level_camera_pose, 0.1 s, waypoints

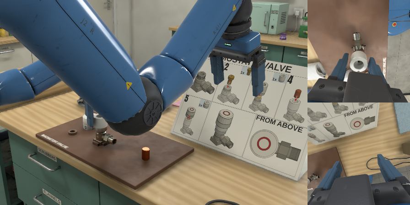R 194 235 744, 19 96 20, 69 2 -73, 94. L -156 412 934, 0 100 0, -87 0 -50, 53. Camera 503, 0 36 93, 100 -1 0
R549559436519596520569502427094 L461603484500600500413500450053

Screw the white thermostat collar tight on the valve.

R548559436 L461603483500600500465500406053
